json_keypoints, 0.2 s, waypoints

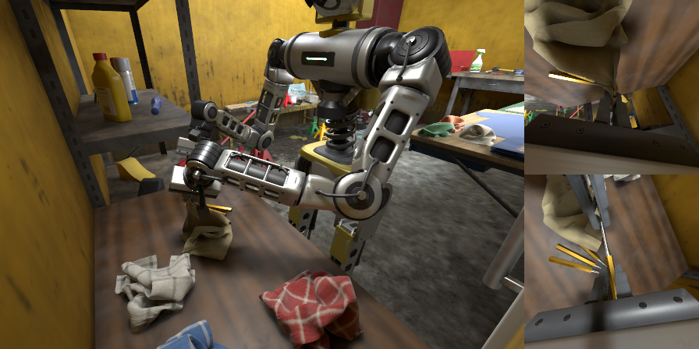R 440 -148 916, 41 20 -89, 89 -29 34, 13. L 469 -64 915, 8 -66 -75, 89 -29 35, 6. Base. Camera 590 516 1269, -46 -76 -46, -85 52 -2
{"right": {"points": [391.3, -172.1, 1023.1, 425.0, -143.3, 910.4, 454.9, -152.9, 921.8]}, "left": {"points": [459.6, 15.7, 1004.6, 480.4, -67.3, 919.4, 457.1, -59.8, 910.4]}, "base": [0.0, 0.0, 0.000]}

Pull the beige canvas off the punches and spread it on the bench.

{"right": {"points": [390.8, -174.2, 1023.5, 430.0, -148.6, 912.6, 447.9, -154.2, 919.4]}, "left": {"points": [460.5, 18.7, 1005.2, 482.6, -63.4, 919.3, 458.6, -55.7, 910.1]}, "base": [0.0, 0.1, 0.000]}
